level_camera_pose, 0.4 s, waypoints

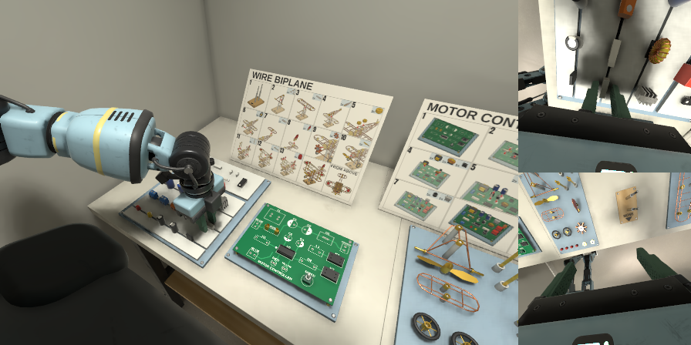R 491 167 -17, 0 100 0, 85 0 -52, 110. L -127 477 356, 0 100 0, 51 0 86, 22. Base. Head 31 41. Camera 491, 0 66 75, 100 0 0
R623542246500600500585500448110 L468619339500600500551500586022 B500500500 E500500

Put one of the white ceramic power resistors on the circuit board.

R623541246500600500585500448110 L468619339500600500551500586006 B499500500
